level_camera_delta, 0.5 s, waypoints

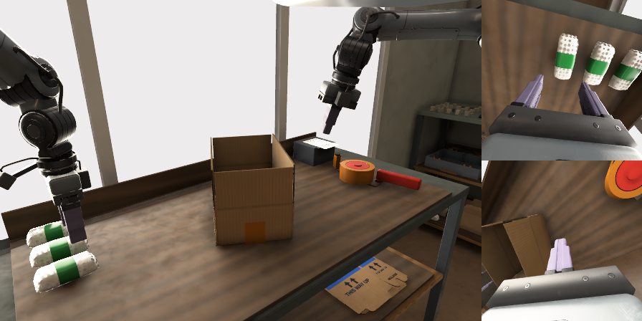R 232 238 873, -27 96 8, 96 26 9, 0. L -345 342 559, 0 100 0, -60 0 80, 70. Base. Camera 1325, -1 35 94, 100 3 0

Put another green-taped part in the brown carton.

R500500501 L485507492500497500500 B500500500
